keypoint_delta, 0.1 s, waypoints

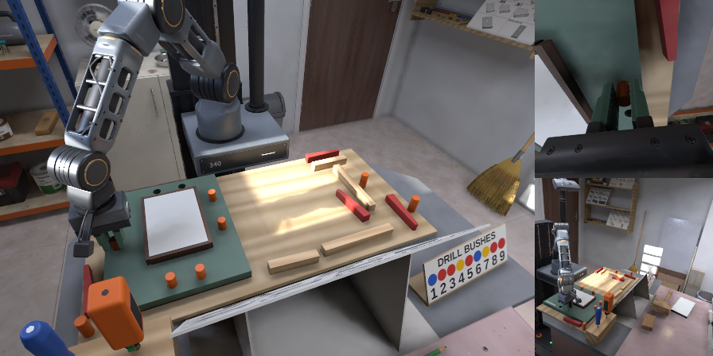R -315 511 418, 0 100 -1, -94 0 -35, 18. Base. Camera 1420, 1 63 78, 100 -1 0

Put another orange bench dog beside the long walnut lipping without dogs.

R501500500503501502492500498 B500500500
